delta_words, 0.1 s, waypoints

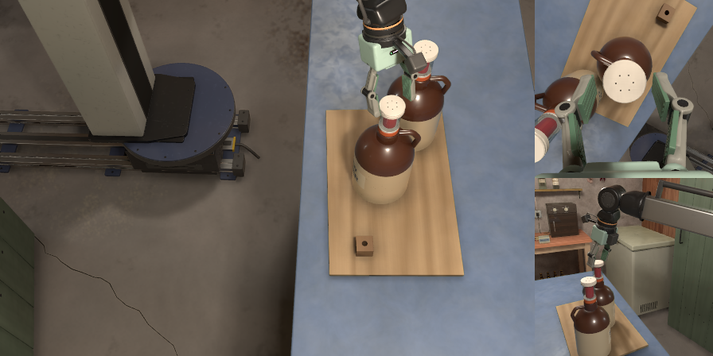R 154 888 666, 15 94 -31, -89 -1 -46, 59. Base. Camera 1173, -6 86 50, 100 7 0

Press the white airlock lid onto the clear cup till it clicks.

R left 2 up 20 away 3 open 37 B501500500
